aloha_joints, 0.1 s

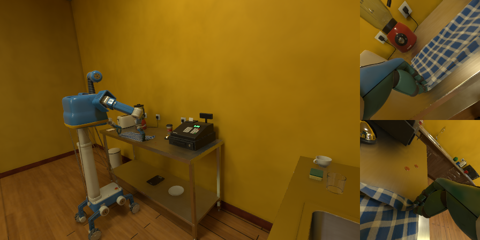R joints 45 54 -80 100 54 -100 172, 418 -307 16, 0 0 -100, -34 -94 0, 2, tips 11 34 125, 21 48 125, 4 53 126. L joints -13 33 -28 122 -3 -64 43, 395 203 16, 0 0 -100, -100 -5 0, 0, tips 14 -36 125, 21 -50 126, 2 -51 126. Torso joints 826. Base. Camera -688 -1903 656, 72 65 -22, 66 -75 -6
[-0.235, 0.578, -0.492, 2.135, -0.046, -1.124, 0.745, 0.00, 0.014, -0.036, 0.125, 0.021, -0.050, 0.126, 0.002, -0.051, 0.126, 0.780, 0.936, -1.398, 1.749, 0.946, -1.748, 3.008, 0.02, 0.011, 0.034, 0.125, 0.021, 0.048, 0.125, 0.004, 0.053, 0.126, 0.826, 0.000, 0.000, 0.000]

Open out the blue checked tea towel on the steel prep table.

[-0.235, 0.578, -0.492, 2.136, -0.046, -1.125, 0.745, 0.05, 0.015, -0.030, 0.124, 0.021, -0.063, 0.127, 0.003, -0.065, 0.126, 0.780, 0.936, -1.399, 1.748, 0.945, -1.748, 3.007, 0.07, 0.015, 0.029, 0.124, 0.021, 0.063, 0.126, 0.004, 0.064, 0.125, 0.826, 0.000, 0.000, 0.000]
